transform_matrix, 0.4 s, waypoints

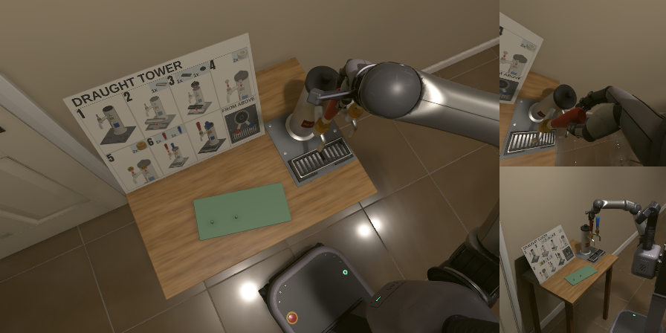R 500 -100 1144, 0 1 -100, 66 -75 -1, 25, tips 12 20 104, 20 58 105, 6 58 105, -9 36 47. Base. Camera 371 255 1668, 21 -24 -95, -60 -80 7
matrix: 0.749 0.662 -0.001 0.500 0.662 -0.749 0.007 -0.100 0.004 -0.006 -1.000 1.144; gripper: 0.025; thumb: 0.012 0.020 0.104; index: 0.020 0.058 0.105; middle: 0.006 0.058 0.105; ring: -0.009 0.036 0.047
base: 0.000 0.000 0.000

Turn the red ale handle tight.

matrix: 0.453 0.892 0.000 0.499 0.892 -0.453 0.004 -0.099 0.004 -0.002 -1.000 1.144; gripper: 0.034; thumb: 0.011 0.015 0.104; index: 0.020 0.062 0.105; middle: 0.006 0.064 0.106; ring: -0.008 0.035 0.048
